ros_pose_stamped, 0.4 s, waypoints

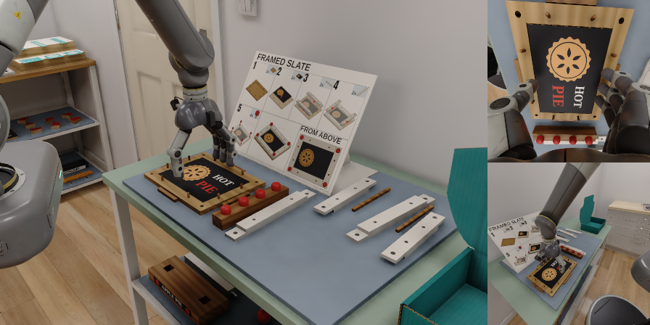R 455 373 64, 1 1 -100, 91 41 1, 115, tips 0 -70 176, 30 67 178, 0 68 178, -30 67 178. Base. Camera 298 -665 563, 22 87 -43, 96 -27 -4
pose: {position: {x: 0.4549, y: 0.3727, z: 0.0644}, orientation: {x: 0.541, y: 0.841, z: 0.005, w: 0.000}}
gripper: {position: 0.1145}
thumb: {thumb_x: 0.0000, thumb_y: -0.0699, thumb_z: 0.1760}
index: {index_x: 0.0303, index_y: 0.0671, index_z: 0.1776}
middle: {middle_x: 0.0000, middle_y: 0.0679, middle_z: 0.1781}
ring: {ring_x: -0.0303, ring_y: 0.0666, ring_z: 0.1784}
base: {forward: 0.0000, left: 0.0000, turn_left: 0.000}

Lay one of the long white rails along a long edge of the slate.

pose: {position: {x: 0.4550, y: 0.3719, z: 0.0753}, orientation: {x: 0.541, y: 0.841, z: 0.004, w: 0.000}}
gripper: {position: 0.0946}
thumb: {thumb_x: 0.0000, thumb_y: -0.0570, thumb_z: 0.1759}
index: {index_x: 0.0303, index_y: 0.0541, index_z: 0.1786}
middle: {middle_x: 0.0000, middle_y: 0.0550, middle_z: 0.1780}
ring: {ring_x: -0.0303, ring_y: 0.0556, ring_z: 0.1784}
base: {forward: 0.0001, left: 0.0000, turn_left: 0.000}
